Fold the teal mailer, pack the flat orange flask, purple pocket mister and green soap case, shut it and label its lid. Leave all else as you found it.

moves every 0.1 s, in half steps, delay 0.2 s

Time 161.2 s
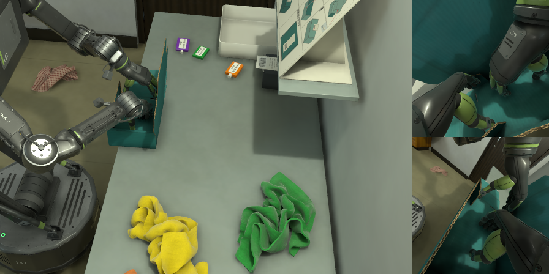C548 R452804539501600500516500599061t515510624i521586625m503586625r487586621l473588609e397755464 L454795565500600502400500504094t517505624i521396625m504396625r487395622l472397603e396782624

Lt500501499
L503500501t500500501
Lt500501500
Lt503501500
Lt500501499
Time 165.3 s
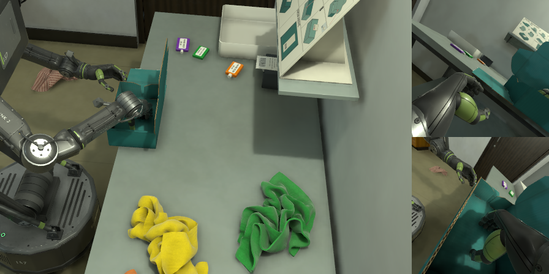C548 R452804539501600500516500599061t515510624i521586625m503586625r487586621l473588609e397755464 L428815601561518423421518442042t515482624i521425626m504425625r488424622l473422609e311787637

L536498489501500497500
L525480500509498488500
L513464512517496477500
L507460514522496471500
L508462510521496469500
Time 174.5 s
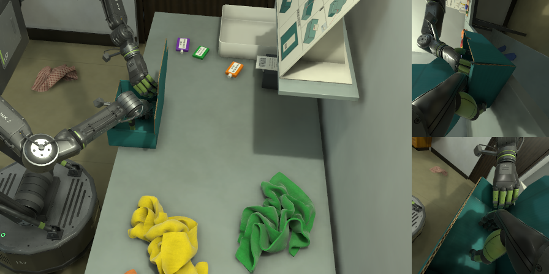C548 R452804539501600500516500599062t515509624i521586625m504586625r487586621l473588609e396755464 L463799576564576489509508599009t515465622i521440624m504441625r487441622l472441609e409725664

Li500508498r501508497
Lt504477490m500514494
L500496500499498498500t503479491i500506498m499513494r501507497l500503499
L500500500506498492500t503482493i500504499m499512494
L499506498512498487500t503484494i500503499m500511494
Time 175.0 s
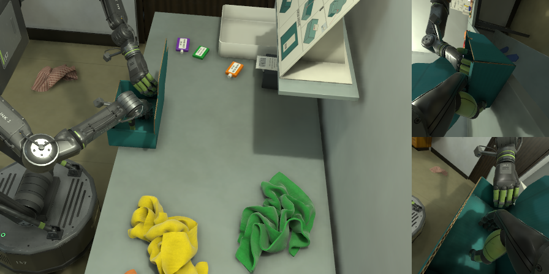C548 R452804539501600500516500599062t515509624i521586625m504586625r487586621l473588609e397755464 L463799576564575486509510599004t515463623i521444623m505444626r488442622l473441609e407726666

L499510498514498486500t503486495i500502500m502510495r500506498l500502500
L499516498511498488500t502487495i500501499r500505498l500501500
L500520500506498492500t503488496i500501499
L498522501502500495500t503489497m500509496
L499524503499500498500i500501500r501503499
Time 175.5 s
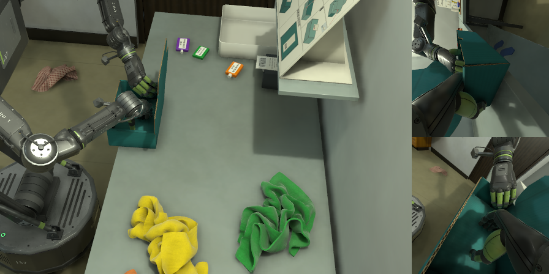C548 R452804539501600500516500599062t515509624i521586625m503586625r487586621l473588609e396755464 L463800576572569494509499600005t515464623i521443624m504444625r487444621l472443609e408729665

L499530503499498498500m500508496
L499534503501498496500t502486495i499503499m501504498r500500501
L499536504m501504499
L499536504r500501500
Lr500502499
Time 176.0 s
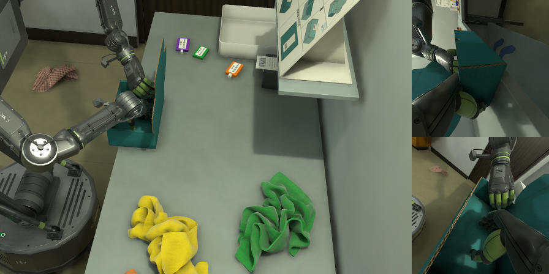C548 R452804539501600500516500599062t515510624i521586625m503586625r487586621l473588609e396755464 L463801575574567495508499600005t514465623i521444623m504445624r488444621l472443609e407732665

L499534504
Lt504487496
L499532504
R497514492m501500500r500501500 L499526504
R497504492t500497500i500501500m501501500r500502500l500502500 L499516504
R498496494t500496500i500501500m501501500r500502500 L499508504500502494500
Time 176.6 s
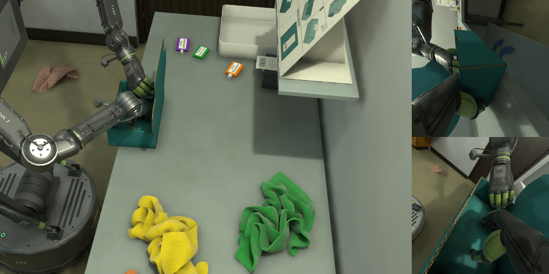C548 R452804539501600500516500599062t515510624i521587625m503587625r487586621l473588609e396755464 L463801575573569495508499600005t512465623i520444623m504445625r487444621l472443609e408731664

R501486496r500502500 L501502504
R514486497 L516500503
R529490498l500502499 L532502499t503486495i500504499m500506497
R535496498 L537502497
R537498496 L537502497499500498500
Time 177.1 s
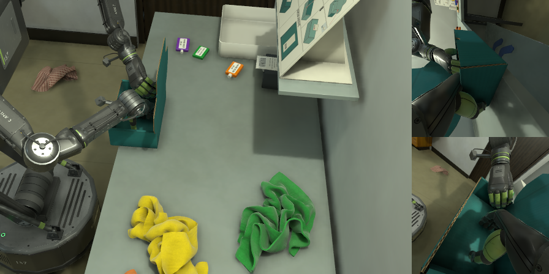C548 R454803538499600498516502599067t515506624i521588625m504588625r487589621l473588610e397754464 L465800576573568495508498600005t514464623i520444623m504444626r487444621l472443609e408731665

R537498496 L539502497
R535498496 L535502496
R521498499l499504499 L523502498
R506498500
hold
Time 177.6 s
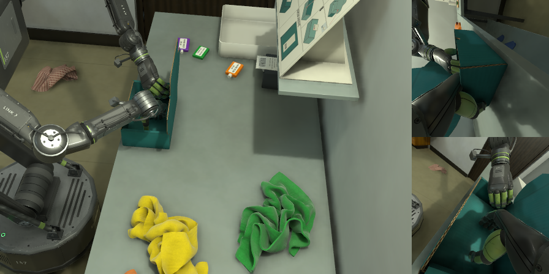C548 R464803537499600498516502599067t515506624i521588625m504588625r487589621l474587610e402753471 L475800575573568495508498600005t514464623i520444624m504444625r487444621l472443609e412728660

Lt502486496
Lt501490497i500503499m501505498
R498508501 Lt500496499i500501500m500502500r500501500
R497518503 Lt500501500i500499500m500499500r500499500l500499500
R497522503500502500500 Lt500503500i500497500m500497500r500497500l500496500
R496524501 L498500501t500505499i500495500m500495499r500496500l500494500
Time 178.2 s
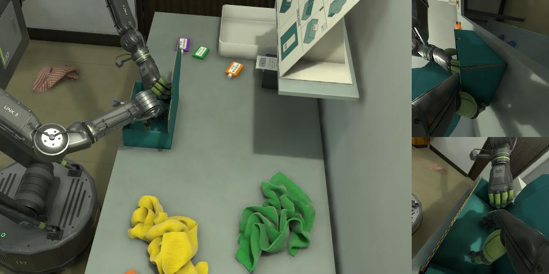C548 R464803537500600498516502599067t515506624i521588625m504588625r487589621l473591609e402753472 L476800575573568495508498600006t513465624i520444624m504444626r487444622l472443609e412728659

R496526501m500501501 L498490501499502498500t501517500i500483501m500481499r500486500l499484501
Rm500502501 L498478501t501514501i500486502m500483500l500486501
Ri500504500 L498464501t501509501i500490501m500489500r501490500l500489500
Rt500501501m500503501 L496456499499502503500r500493500l501495499
R495524498t500501501i500505501m499504502 L492438496500502513500i500498500r500495500
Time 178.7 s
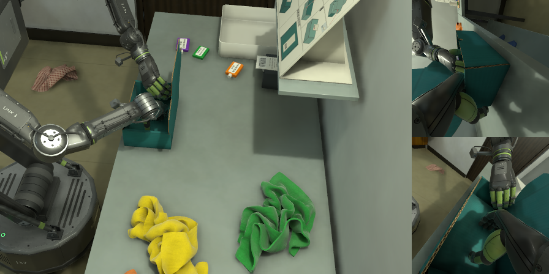C548 R464805538500600501517499599066t515505624i521585625m504586625r487589621l473591609e402754472 L476798575574567494509499600036t514479624i521429625m504428625r487432622l472428610e412726659

Ri500506501 L484426502499500522500
Rm499505501 L461424529488500526500l500499500
Ri500507500m499505501 L441434550474498528500
Rm499505501 L453454553465490534500
Ri499507499 L478474540465484538500
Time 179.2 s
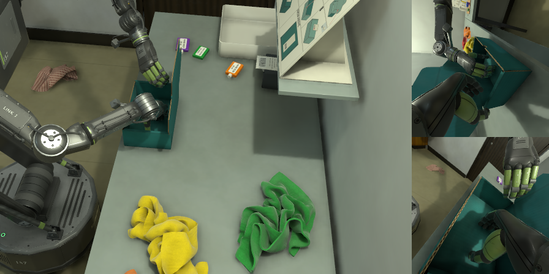C548 R464804538500600501517499599065t515506625i521586626m504587625r487589621l473591609e402754472 L471781577564576491510504599041t514481624i521425625m504425625r487424622l473423609e410703659

L501486527468480541500e486490509
Ri500508499 L515492518469476543500e496504506
Ri500499500m499506501 L518496515470474542500e501512504
Rt500503500m500503501 L520496514470476542500e503514503
Rt500508500i500494501m500501501 L518496515470476542500e503518503
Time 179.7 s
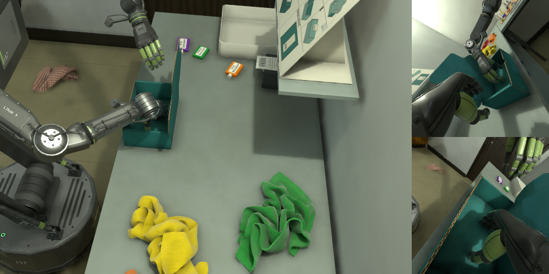C548 R464805538500600500517500599070t515504625i521593625m504586625r487589621l473591609e402754472 L464774587538588472487535593041t514481624i521425625m504425625r487424622l473422609e402697666

Rt500512500i500492501m500499501 L518496515470474542500e501524508
L518496515470474542500e496530514
L519496517470476540500e495536517
Rt501507500i500494500m500501500 L516498516470476540500e493538517
Rt501504500m500502500 L516498516470476542500e495538515
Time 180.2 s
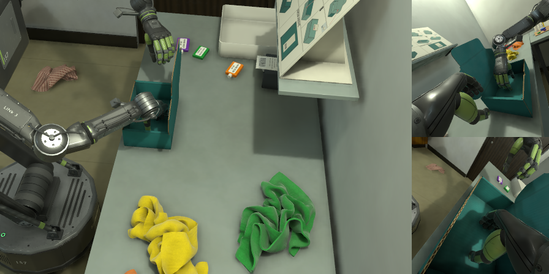C548 R464804538500600500517500599066t515507625i521591625m504585625r487589621l473591609e402754472 L468773590511587452450547573041t514481624i521425625m504425625r487424622l473422609e402702668

Rt501501500i500496500 L516498516470474542500e491538516
Rt501500500 L516498516472474540500e487536517
Rt501499500i500497500m500503501 L514498514472476540500e490538514
L514498514470476542500e491534512
Rt500499500 L514500514470474542500e493528509
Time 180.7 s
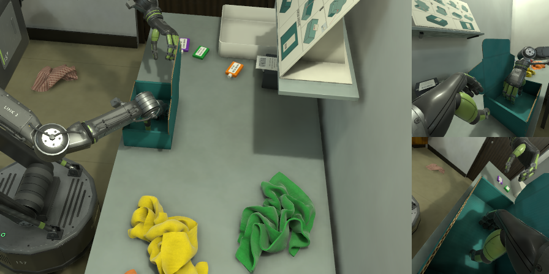C548 R465804538500600500517500599063t515509624i521590625m504585624r487589621l473591609e402754473 L472773594494571430419538545041t514481624i521425625m504425625r487424622l473422609e401713672

L514498514470474540500e494518506
Ri500498501 L513500512470476540500e498508501
Rt500498501 L510500511472478540500e500504500
L506498506483486525500
Rt500498500
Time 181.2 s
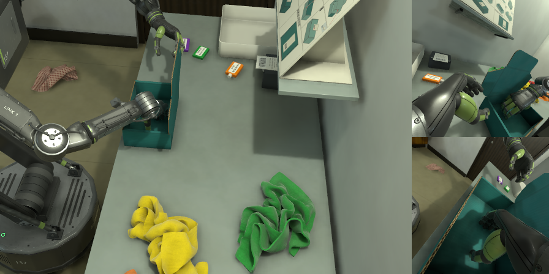C548 R465805538500600500517500599063t515508624i521589625m504585624r487589621l473591609e402754472 L476772598490543410402511516041t514481624i521425625m504425625r487424622l473422609e399719674

hold
L499500496
L505500496t501505500i500494500m500495500r500495500l500495500
L538504493
L574506487t500504500
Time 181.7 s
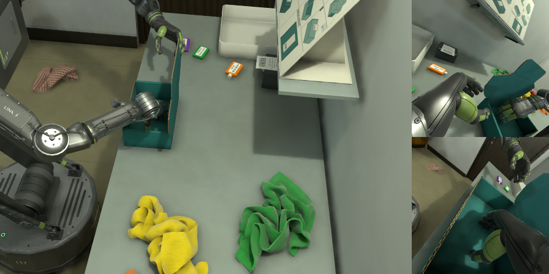C548 R465804538500600500517500599064t515509624i521589625m504585625r487589621l473591609e402754472 L477771599491536407400501510041t514481624i521425625m504425625r487424622l473422609e399719675

L590508483500498500500
L589510481t500501500
L572508470
L552506456
L525504445
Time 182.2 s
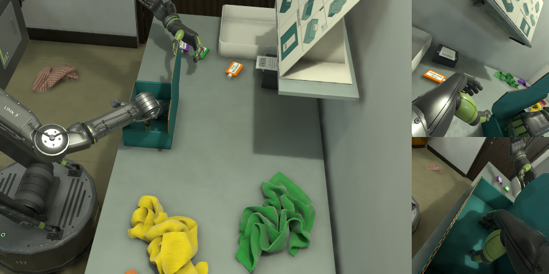C548 R465804538500600500517500599064t515509624i521589625m504585625r487589621l473591609e402754472 L495774596492535407400501509051t515486624i521420625m504420625r487419622l473417609e412723660

L501502442
L475500464
L456498488
L447496500
L446496498
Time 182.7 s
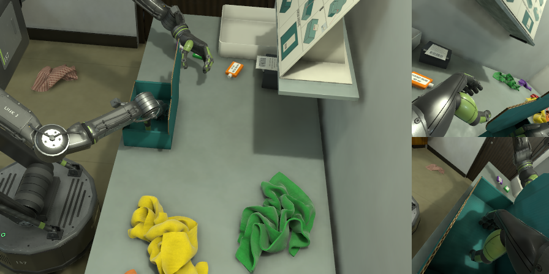C548 R465804538500600500517500599064t515509624i521589626m504585625r487589621l473591609e402754472 L500775584492535407400501509052t515487624i521419625m504420625r487419622l473417609e417726652

L447498489
L452498479t500503500
L468498463
L483498453t502508501
L491498463t503508501
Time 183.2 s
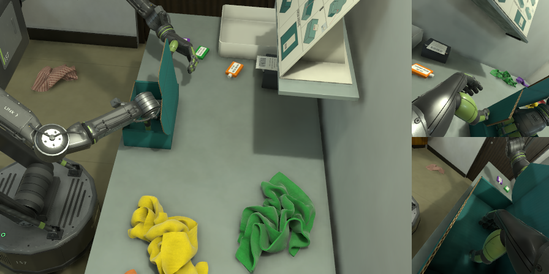C548 R465804538500600500517500599064t515508624i521589625m504585625r487589621l473591609e402754472 L487775582493536407400501508046t514481624i521419625m504420625r487419622l473417609e409725664

L496500482t503508501
Lt503506500
hold
Li500501500m500501500r500501500l500502500
L500498487t500495500i500505500m500505500r500505500l500506500
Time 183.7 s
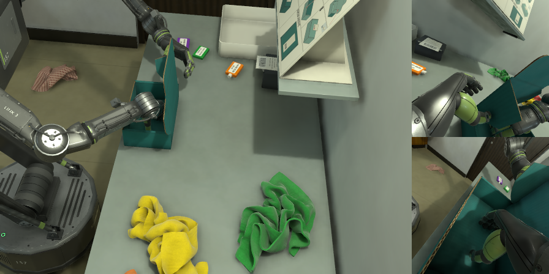C548 R465804538500600500517500599064t515508624i521589625m504585625r487589621l473591609e402754472 L485775576492535407400501509054t515489625i521419625m504420625r487419622l473417609e410726663

L502498476
L502500470t500494500i500505500m500505500r500505500l500506500
L501500472t500495500i500505500m500505500r500505500l499506500
L502498476t499495500i500505500m500505500r500505500l499505500
L501500478t500495500i500505500m500505500r500505500l500505500
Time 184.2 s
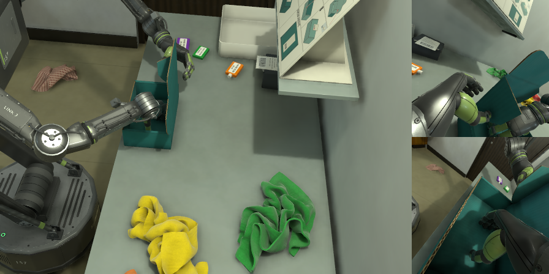C548 R465804538500600500517500599064t514508624i521589625m504585625r487589621l473591609e402754472 L485775572492535407400501509047t516487624i521424625m504425625r487424622l473424609e411727661

L502500480t500501500i500505500m500505500r500505500l500505500
L500500483i500505500m500505500r500505500l500505500
L502498487i500505500m500505500r500505500l500505500
L502498489i500505500m500505500r500505500l500505500
L503498490i500505500m500505500r500505500l500505500
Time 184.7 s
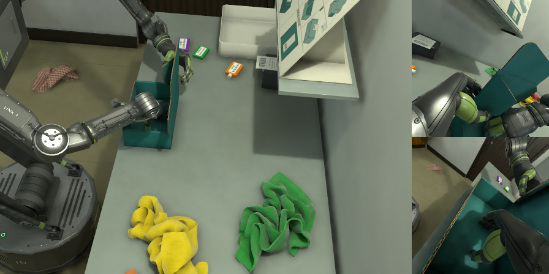C548 R465804538500600500517500599064t515508624i521589625m504585625r487589621l473591609e402754472 L485775568492535407400501509037t514485624i521433625m504433625r487433622l472432609e412729659

L503498490i500505500m500505500r500505500l500505500
Li501505500m500505500r500505500l500505500
L502500493i501506500m500505500r500505500l500505500
L502500493i500506500m500505500r500505500l500505500
Li500506500m500506500r500505500l500505500
